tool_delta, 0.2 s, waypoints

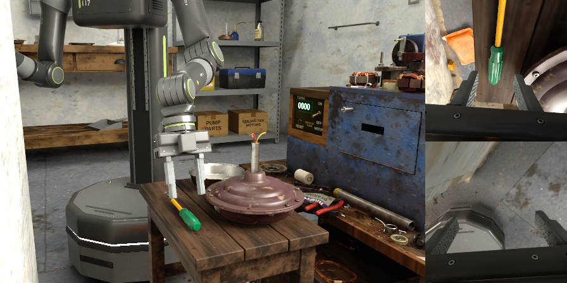R -677 153 1128, 0 100 0, -93 0 37, 110. L -52 262 748, 12 95 -28, 92 0 40, 50. Camera 778, 0 21 98, 100 0 0

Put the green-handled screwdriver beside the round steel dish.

R500500501 L501499500500500500500
